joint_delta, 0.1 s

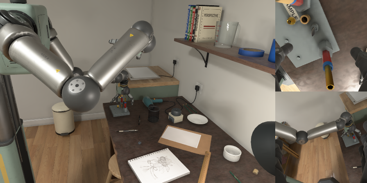R joints 52 45 -30 106 -68 35 170, 497 -57 1354, -12 96 -25, 92 1 -38, 126, tips 0 -75 145, 23 74 147, 0 74 147, -23 74 147. L joints 22 3 9 64 37 -81 109, 573 385 847, 5 10 -99, 91 -42 0, 97, tips 0 60 146, 23 -99 133, 0 -55 147, -23 -100 132. Torso joints 926. Base. Camera 313 -984 1520, 24 89 -38, 97 -25 3

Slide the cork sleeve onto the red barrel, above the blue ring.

L526503496454566514569485t500494500i500496496m500511500r500497497 B500500500
